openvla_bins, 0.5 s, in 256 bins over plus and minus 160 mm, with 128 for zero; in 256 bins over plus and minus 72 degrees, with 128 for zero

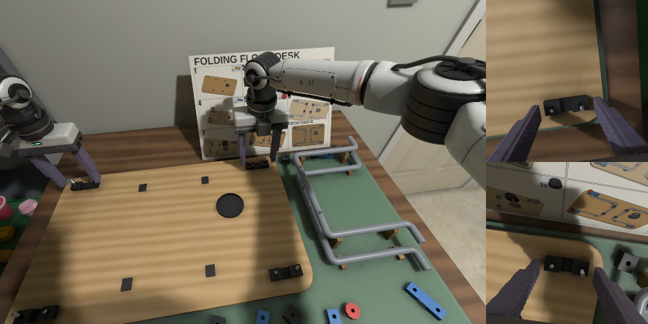R 42 -11 660, 0 67 74, 99 -12 10, 76. L -433 45 609, 0 66 75, -99 11 -11, 76. Base. Camera 540, 0 -67 -74

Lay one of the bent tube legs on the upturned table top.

164 123 73 128 128 128 71 133 98 96 127 154 157 71 128 128 128
